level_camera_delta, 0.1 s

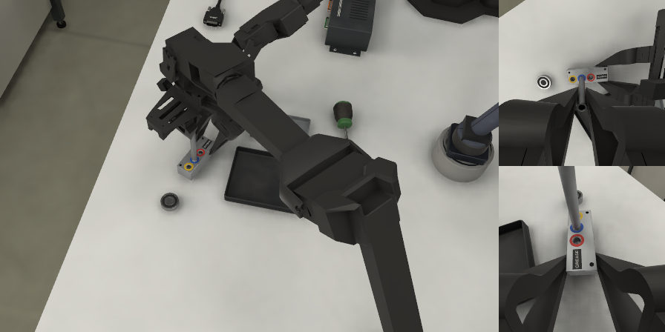R -50 861 592, -36 71 -60, -85 1 52, 29. L -69 772 553, -1 100 1, 65 0 76, 9. Camera 1777, 3 84 54, 100 -3 0

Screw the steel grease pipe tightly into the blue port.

R500500500500500500495 L499500501500511500515
